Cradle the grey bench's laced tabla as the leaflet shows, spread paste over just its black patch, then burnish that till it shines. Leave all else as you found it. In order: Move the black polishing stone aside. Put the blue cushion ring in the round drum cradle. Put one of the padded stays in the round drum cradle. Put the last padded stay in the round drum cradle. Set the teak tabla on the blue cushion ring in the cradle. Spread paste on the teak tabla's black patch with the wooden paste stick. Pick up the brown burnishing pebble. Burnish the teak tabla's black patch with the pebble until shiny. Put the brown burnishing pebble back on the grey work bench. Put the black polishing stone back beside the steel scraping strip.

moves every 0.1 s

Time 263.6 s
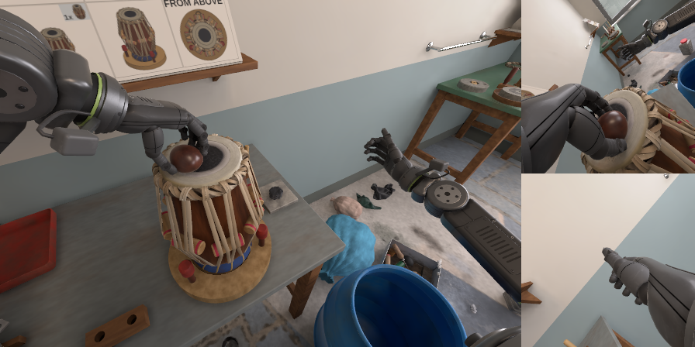C542 R566586369409500541541500591000t554580567i519568588m504570593r489566589l473557576e614593257 L470553319511599511430515431042t514486604i518433605m503431605r489437602l477437592e391555275 E486543

L537503536
L548503546
hold
L503503501
L473503472
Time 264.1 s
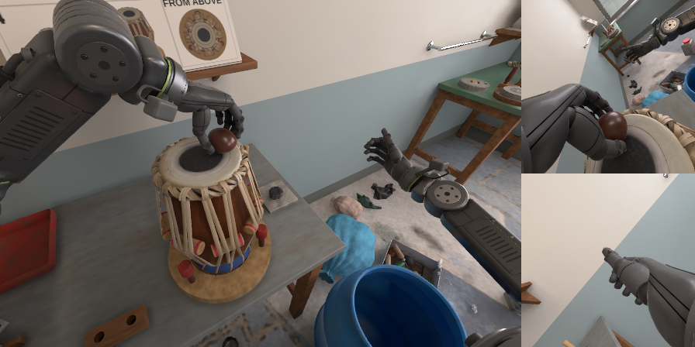C542 R566586368409500541541500591000t554580567i519568588m504570593r489566589l473557576e613593257 L482553331510599509429513431042t512487604i518433605m503432605r489436602l477437592e403553285 E486543

L454503455
L458503459
L475503475
L501502500
L524503523
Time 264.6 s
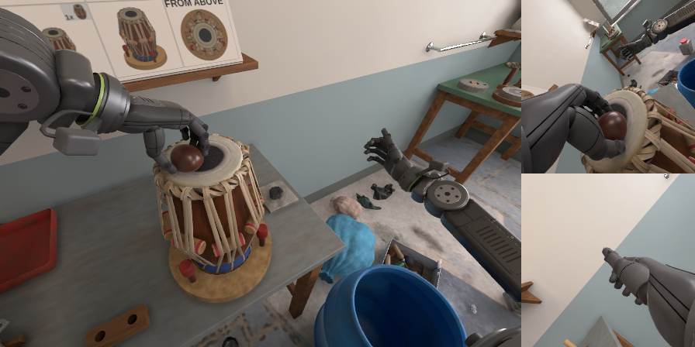C542 R566586369409500541541500591000t554580567i519568588m504570593r489566589l473557576e614593258 L470553319510599511430515431042t512487604i518434605m503432605r489436602l477437592e392555275 E486543

L538503537
L543503542t503467490i499517497m501511498
L527503525
L496503494
L477503476
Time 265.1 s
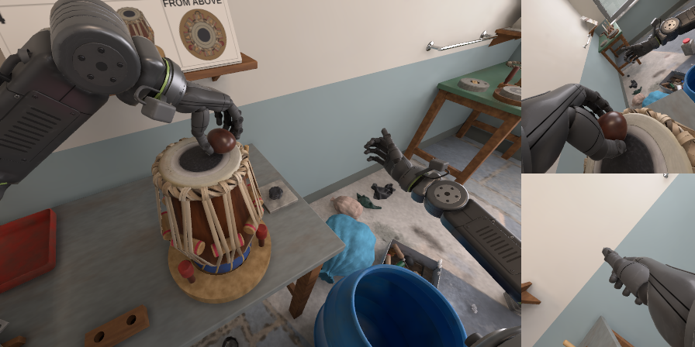C542 R566586368409500541541500591000t554580567i519568588m504570593r489566589l473557576e614593257 L481553330510599509429513431042t512487604i518433605m503431605r489436602l477437592e402553284 E486543

L477503477
hold
hold
hold
hold
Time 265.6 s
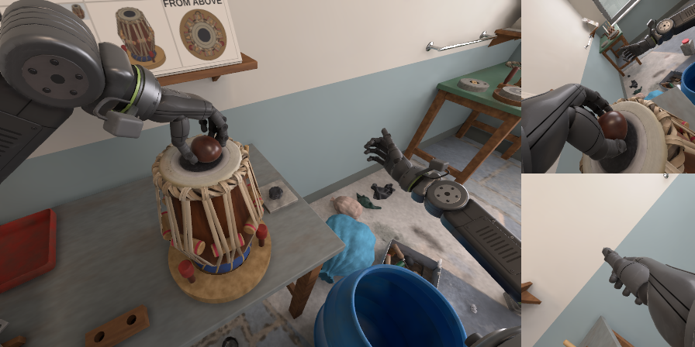C542 R566586369409500541541500591000t554580567i519568588m504570593r489566589l473557576e614593257 L476553325510599510429515431042t513487604i518433605m503431605r489436602l477437592e397554281 E486543

L489503490
L473503475499499501500
L471503471
L483503483t502468490i498519496m501512498
L507503507
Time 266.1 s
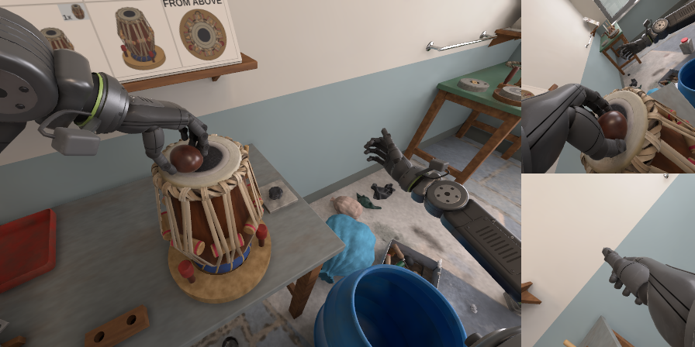C542 R566586368409500541541500591000t554580567i519568588m504570593r489566589l473557576e614593257 L470553318510599511430515430042t513487604i518433605m503431605r489436602l477437592e391554274 E486543

L529503529
L539503538
L538503536
L518503516
L489503488
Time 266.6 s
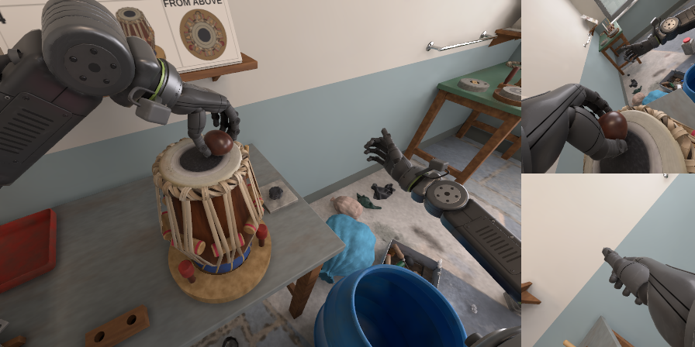C542 R566586369409500541541500591000t554580567i519568588m504570593r489566589l473557576e614593257 L481553330509599509430513430042t514487604i517433605m503432605r490437602l477437592e402552284 E486543

L465502465
L451502452
L462503463
L490502490
L520503518
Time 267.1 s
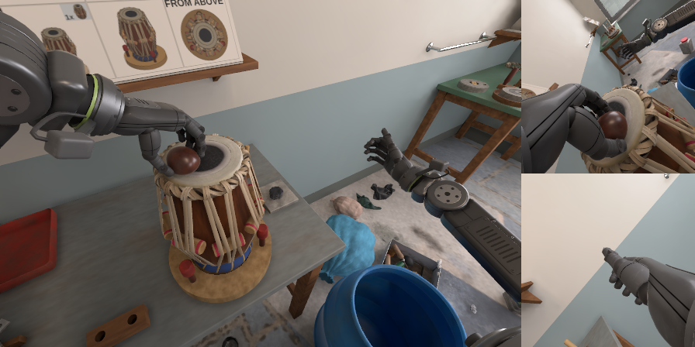C542 R567586369409500541541499591000t554580567i519568588m504570593r489566589l473557576e615593258 L469553318510599511430515430042t514487604i517433605m503432605r489437602l477437592e391554274 E486543

L539503537
L540503538
L529503527
L506503505
L480502480
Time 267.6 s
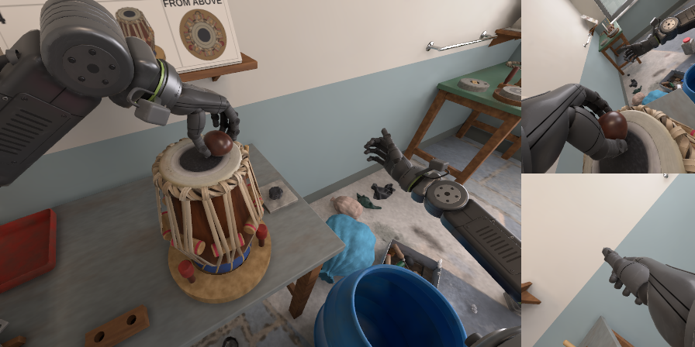C542 R566586369409500541541500591000t554580567i519568588m504570593r489566589l473557576e614593257 L481553329509599509430513430042t514487604i517433605m503432605r489437602l477437592e401552284 E486543

L462502462t500467490i500518497
L452503453
L468502468
L500502499
L530503528
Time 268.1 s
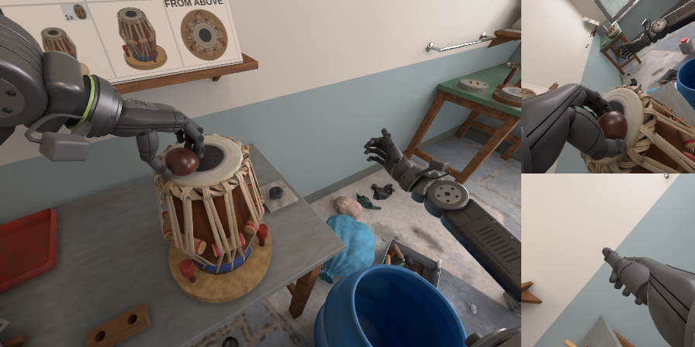C542 R567586369409500541541499591000t554580567i519568588m504570593r489566589l473557576e615593258 L469553318510599510430515430042t513487604i518433605m503432605r490437602l477437592e391554274 E486543

L546503545
L540503538
L520503518
L493503492
L470502471
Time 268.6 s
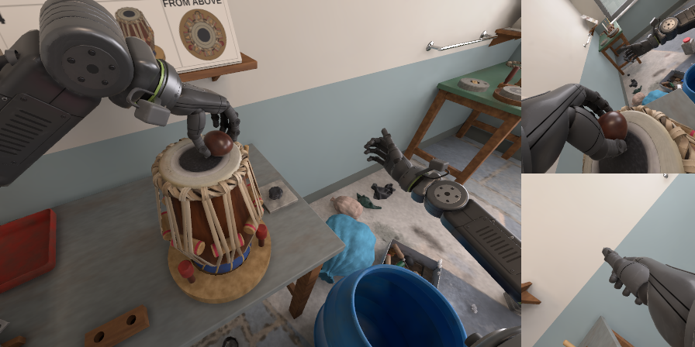C542 R566586368409500541541500591000t554580567i519568588m504570593r489566589l473557576e614593257 L480553328509599509430513430042t513487604i518433605m503431605r490436602l477437592e401552283 E486543

L460503461
L461503462
L481503481
L510502509
L534503533
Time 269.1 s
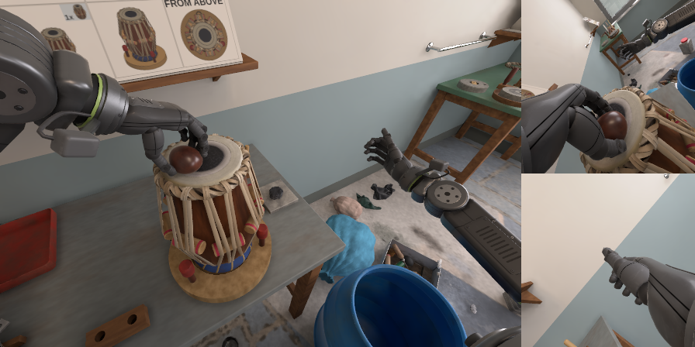C542 R567586369409500541541500591000t554580567i519568588m504570593r489566589l473557576e614593258 L471553319510599510430514430042t513487604i518433605m503432605r490437602l477437592e392554276 E486543

L547503546
L536503534
L509503506
L479502478
L460502460
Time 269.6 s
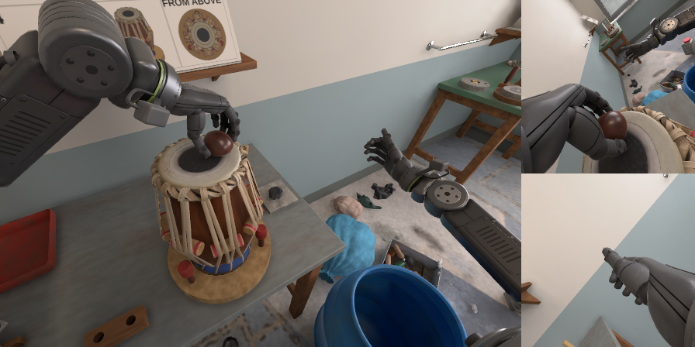C542 R566586368409500541541500591000t554580567i519568588m504570593r489566589l473557576e613593257 L480553327509599509430513430042t513487604i518433605m503431605r489436602l477437592e400552282 E486543

L459503460
L472503473
L497502496
L521503520
L537503536
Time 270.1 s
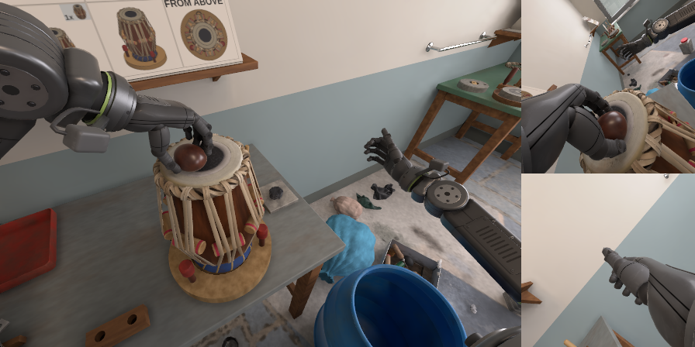C542 R566586369409500541541500591000t554580567i519568588m504570593r489566589l473557576e614593258 L473553321510599510430514430042t513487604i518433605m503432605r490436602l477437592e394554277 E486543

L543503542
L527503525
L496503495
L468502468
L452502453
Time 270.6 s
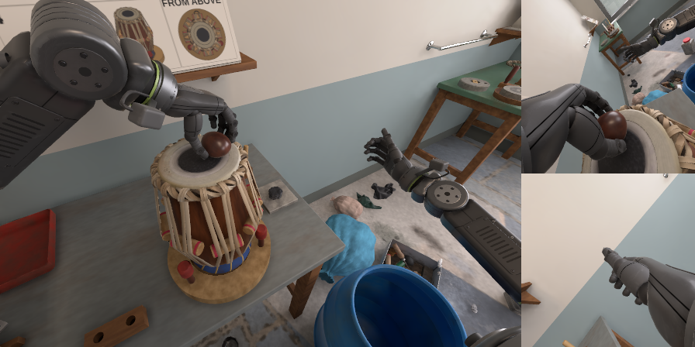C542 R566586368409500541541500591000t554580567i519568588m504570593r489566589l473557576e613593257 L478553326509599510430513430042t513487604i518433605m503431605r489436602l477437592e398553281 E486543

L460503461
L485503485
L513503512
L534503532
L539503537
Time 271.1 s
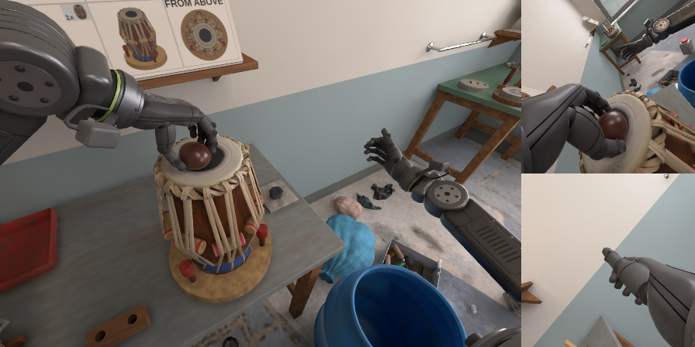C542 R566586369409500541541500591000t554580567i519568588m504570593r489566589l473557576e614593258 L475553322510599510430514430042t513487604i518433605m503432605r490436602l477437592e395553279 E486543

L531503529
L510503508
L483503482
L462502463
L452502453
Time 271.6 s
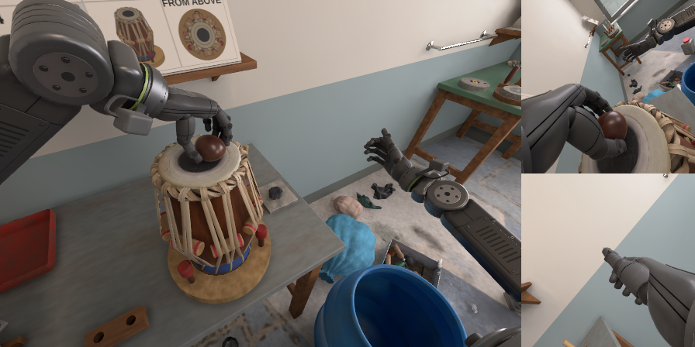C542 R566586368409500541541500591000t554580567i519568588m504570593r489566589l473557576e614593257 L476553324510599510430514430042t513487604i518433605m503431605r489436602l477437592e396553280 E486543

L467503468
L499502499
L530503528
L546503544
L539503537
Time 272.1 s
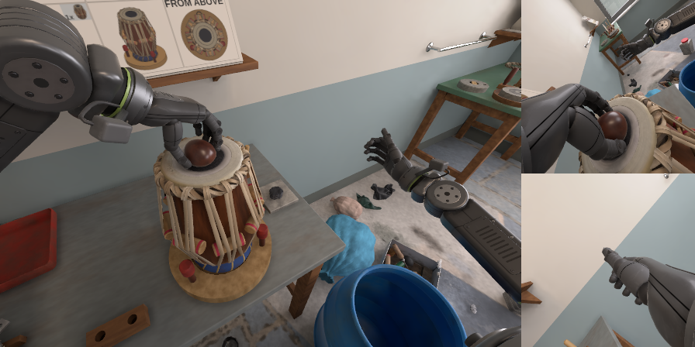C542 R566586369409500541541500591000t554580567i519568588m504570593r489566589l473557576e614593258 L477553324510599509430513430042t513487604i518433605m503432605r490436602l477437592e397553281 E486543

L518503515
L491503490
L469502469
L461503462t503468490m500512498r501507498
L466503466
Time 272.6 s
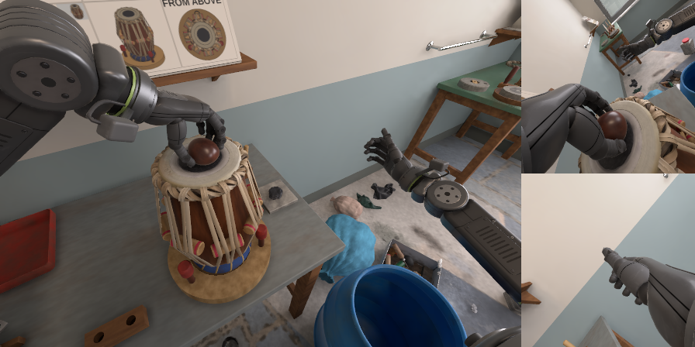C542 R566586368409500541541500591000t554580567i519568588m504570593r489566589l473557576e614593257 L474553321510599510430514430042t513487604i518433605m503431605r489436602l477437592e394554278 E486543

L487503487
L514502514
L536503535
L547503546
L533503531
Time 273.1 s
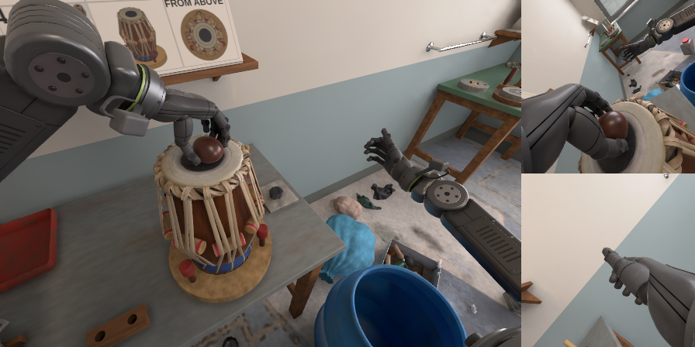C542 R566586369409500541541500591000t554580567i519568588m504570593r489566589l473557576e614593258 L480553327510599509430513430042t515487604i518433605m503432605r490438601l477437592e400553283 E486543

L502503499t499467490r501504499
L480502478
L478502478
L488502488
hold
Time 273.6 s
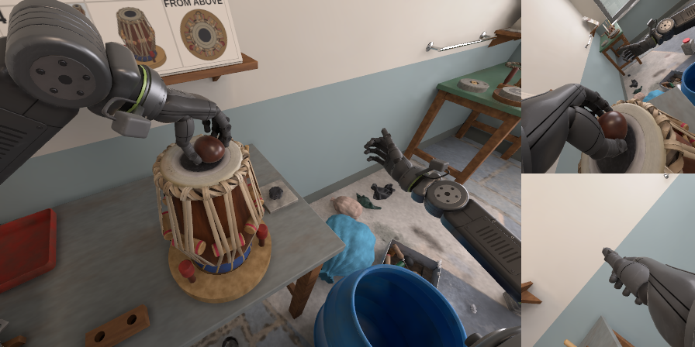C542 R566586368409500541541500591000t554580567i519568588m504570593r489566589l473557576e614593257 L478553325510599510430514430042t514487604i518433605m503432605r490437602l477437592e398553281 E486543

hold
hold
L489503489
L474502474499500500500
L471502470
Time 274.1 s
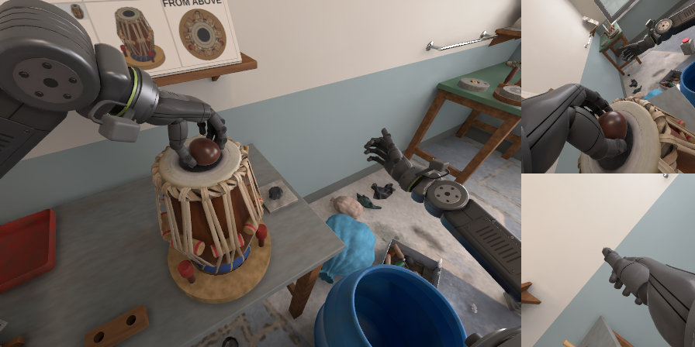C542 R566586368409500541541500591000t554580567i519568588m504570593r489566589l473557576e614593257 L475553322510599510430514430042t513487604i518433605m503431605r490436601l477437592e395554278 E486543

L483503483
L507502506
L530502528
L538503536
L533503531
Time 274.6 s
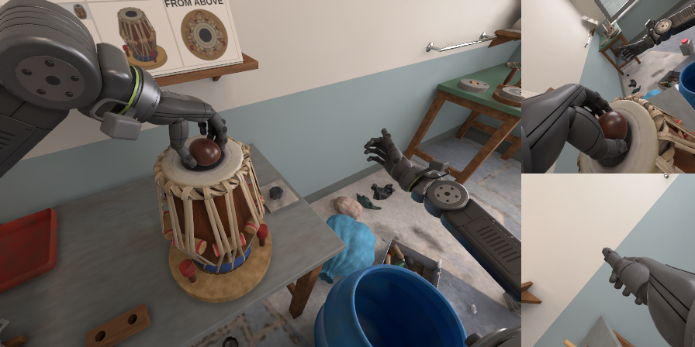C542 R566586369409500541541500591000t554580567i519568588m504570593r489566589l473557576e614593257 L478553325510599509430513430042t513487604i518433605m503432605r490437601l477437592e398553282 E486543

L512503510
L484502484
L463502464
L452502453
L468503468
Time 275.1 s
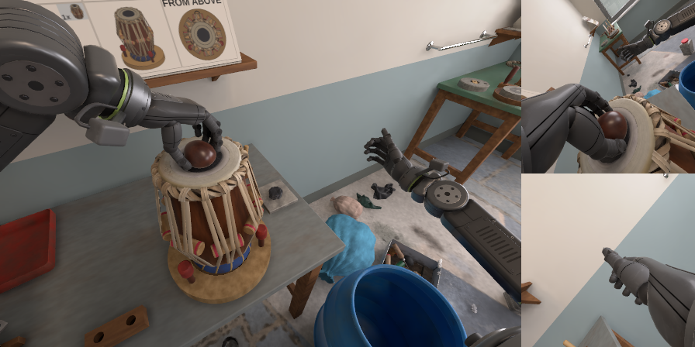C542 R566586368409500541541500591000t554580567i519568588m504570593r489566589l473557576e614593257 L473553319510599510430514430042t513487604i518433605m503431605r490436602l477437592e393554276 E486543

L500502499
L530502528
L546503545
L538503536
L515503513
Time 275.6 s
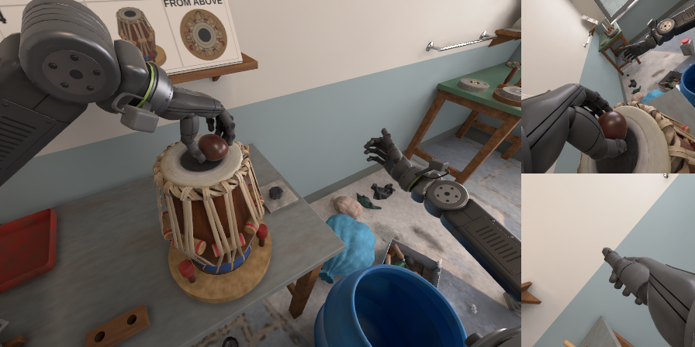C542 R566586369409500541541500591000t554580567i519568588m504570593r489566589l473557576e614593257 L479553326510599509430513430042t513487604i518433605m503432605r490436601l477437592e401552284 E486543

L488502486
L466502466
L461502462
L470503471t500468490m501512497r501504500
L493503493
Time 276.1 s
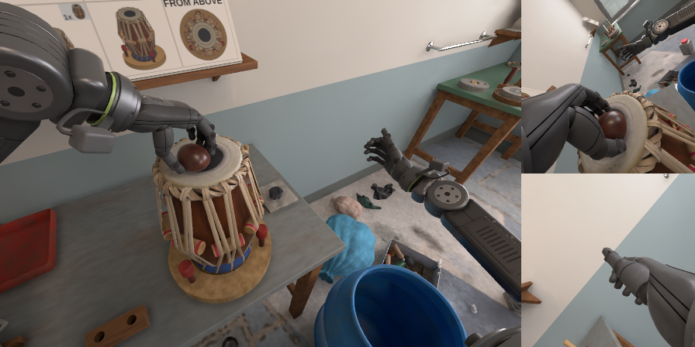C542 R566586368409500541541500591000t554580567i519568588m504570593r489566589l473557576e614593257 L472553318510599510430515430042t513487604i518433605m503431605r490436602l477437592e392554276 E486543

L519502518
L536502534
L541503540
L525503522
L494503492
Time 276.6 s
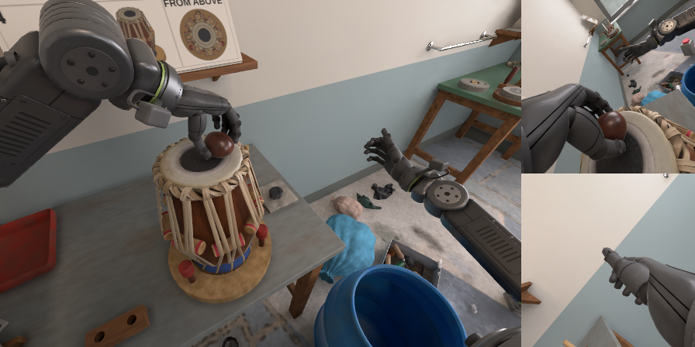C542 R566586369409500541541500591000t554580567i519568588m504570593r489566589l473557576e614593257 L482553329510599508430513430042t512487604i518433605m503431605r490436602l477437592e402552284 E486543

L467502467
L452502453
L463503464
L492502491t503468490r500506499
L521502519
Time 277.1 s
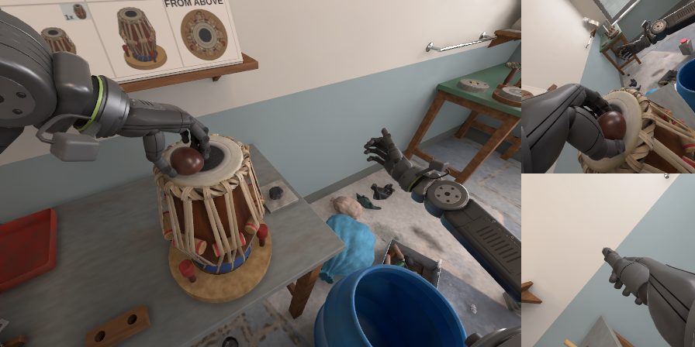C542 R567586369409500541541499591000t554580567i519568588m504570593r489566589l473557576e615593258 L471553317510599510430515430042t511487604i518433605m503431605r490435602l477437592e391554275 E486543

L540503538
L537503536
L521503519
L496503495
L473502473
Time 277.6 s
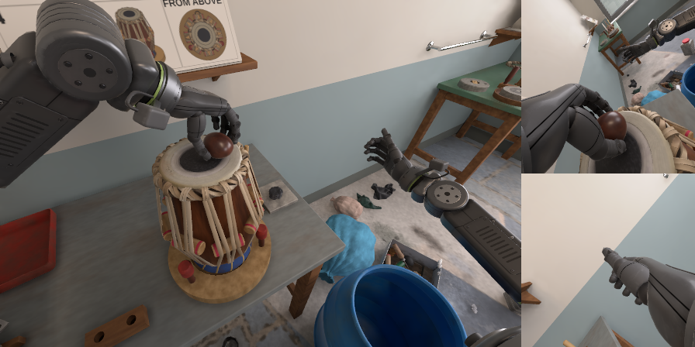C542 R566586368409500541541500591000t554580567i519568588m504570593r489566589l473557576e614593257 L481553327510599509430513430042t512487604i518433605m503431605r489436602l477437592e400552283 E486543

L463502464
L466503466
L486502486
L514502512
L535503533
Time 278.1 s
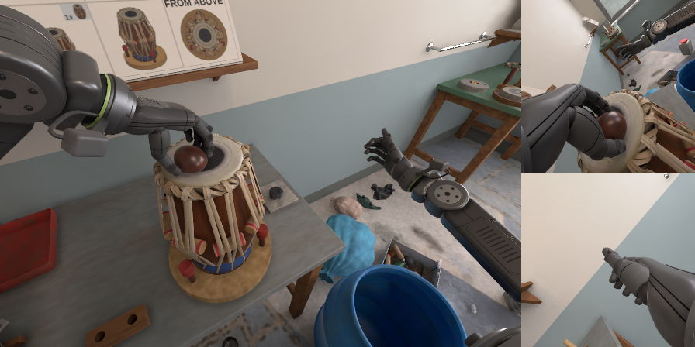C542 R566586369409500541541500591000t554580567i519568588m504570593r489566589l473557576e614593258 L472553318510599510430514430042t512487604i518433605m503431605r489436602l477437592e393554277 E486543

L544503542
L529503527
L498503496
L469502469
L453502453
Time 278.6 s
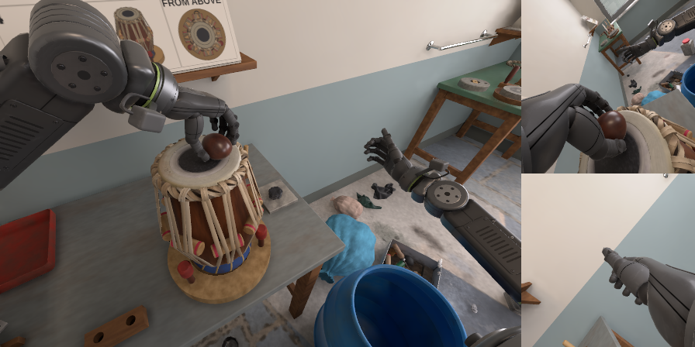C542 R566586368409500541541500591000t554580567i519568588m504570593r489566589l473557576e613593257 L479553325510599509430513430042t513487604i518433605m503431605r489436602l477437592e398553281 E486543

L462503463
L489502489
L518502517
L538502536
L537503535
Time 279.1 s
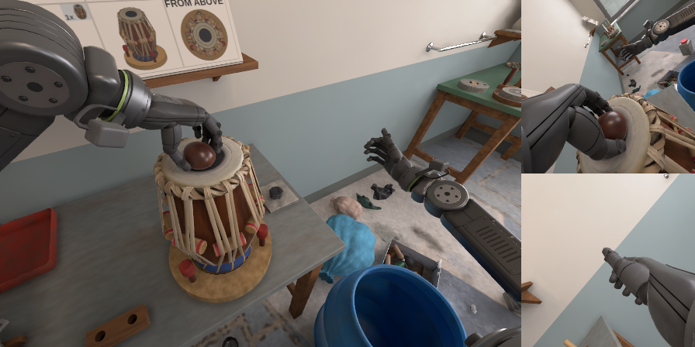C542 R566586369409500541541500591000t554580567i519568588m504570593r489566589l473557576e614593258 L477553322510599509430513430042t513487604i518433605m503431605r489436602l477437592e397553280 E486543

L521503519
L497502495
L473502473
L464502464
L467502468
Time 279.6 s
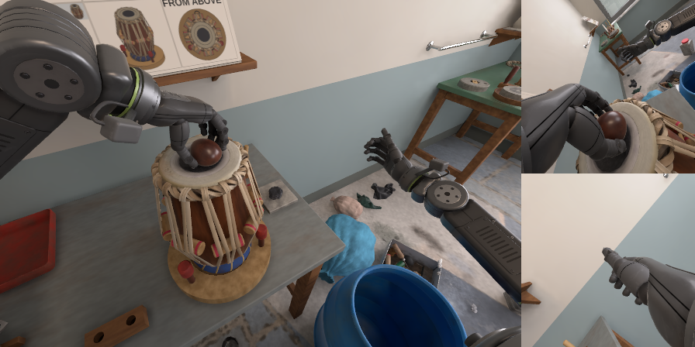C542 R566586368409500541541500591000t554580567i519568588m504570593r489566589l473557576e614593257 L475553321510599510430514430042t513487604i518433605m503431605r489436602l477437592e395553278 E486543

L488502488
L515502514
L534502532
L541503540
L525503523
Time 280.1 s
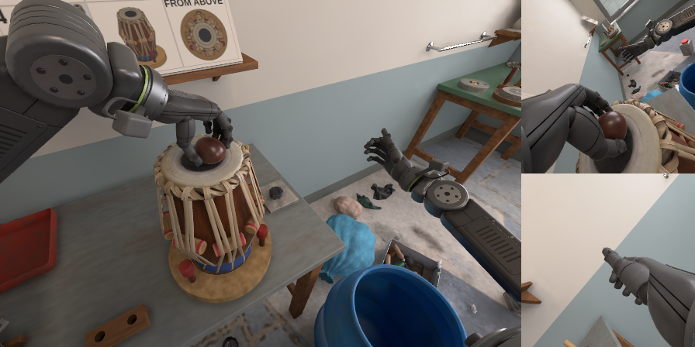C542 R566586369409500541541500591000t554580567i519568588m504570593r489566589l473557576e614593257 L480553326510599509430513430042t513487604i518433605m503432605r489436602l477437592e400552283 E486543

L495502494
L467502467
L452502453
L464503464
L494503494
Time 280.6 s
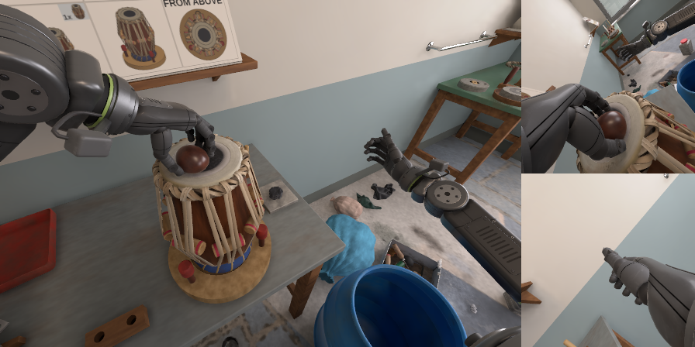C542 R566586368409500541541500591000t554580567i519568588m504570593r489566589l473557576e614593257 L471553317510599510430515430042t513487604i518433605m503431605r489436602l477437592e391554275 E486543

L524502523
L542502541
L537503535
L516503513
L489503487
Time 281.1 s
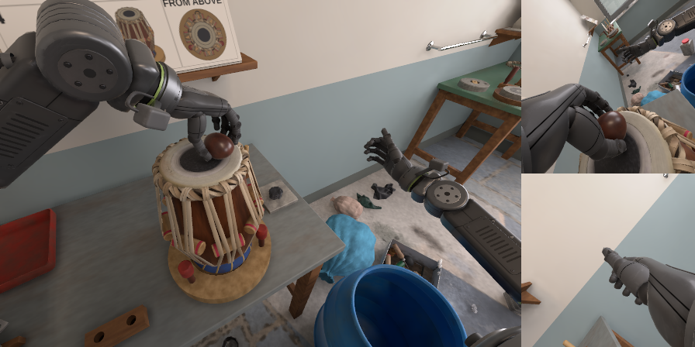C542 R566586368409500541541500591000t554580567i519568588m504570593r489566589l473557576e614593257 L482553327510599508430513430042t513487604i518433605m503432605r489436602l477437592e401552284 E486543

L467502467
L463502464
L475502475
L496502495
L517503515
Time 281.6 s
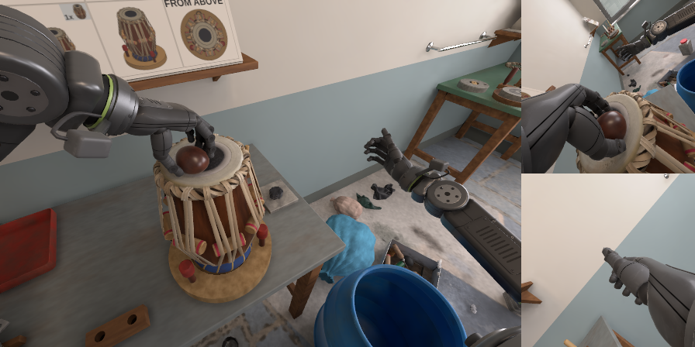C542 R566586369409500541541500591000t554580567i519568588m504570593r489566589l473557576e614593257 L473553318510599510430514430042t513487604i518433605m503431605r489436602l477437592e393554276 E486543

L523503521
L518503517
hold
hold
hold
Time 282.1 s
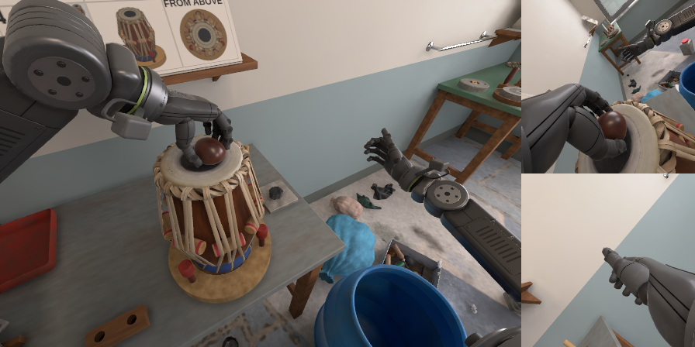C542 R566586369409500541541500591000t554580567i519568588m504570593r489566589l473557576e614593257 L479553324510599509430513430042t513487604i518433605m503432605r489436602l477437592e398553281 E486543

hold
L491503490
L475503474
L474503473
L490502489500500501500
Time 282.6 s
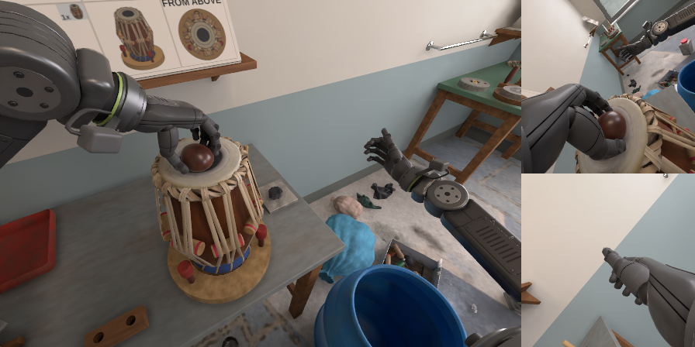C542 R566586368409500541541500591000t554580567i519568588m504570593r489566589l473557576e614593257 L473553318510599510430514430042t513487604i518433605m503431605r489436602l477437592e392554276 E486543

L515502514
L535502534
L535503534
L520503518
L494502493
